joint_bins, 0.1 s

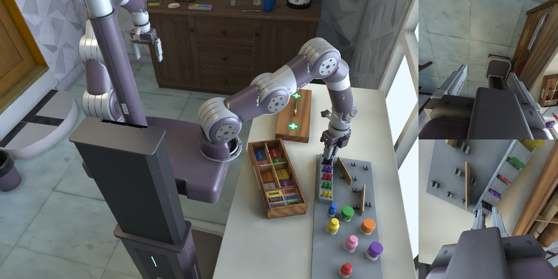R joints 55 72 -23 106 0 25 82, 310 -550 107, -1 1 -100, -68 73 1, 19. L joints 7 30 3 92 0 55 -7, 493 243 338, 0 0 -100, 0 -100 0, 94. Torso joints 814. Base. Camera -572 -387 1045, 65 24 -72, 28 -96 -7

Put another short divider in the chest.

130 134 127 115 128 135 140 51 128 128 128 128 128 128 128 255 128 128 128 128
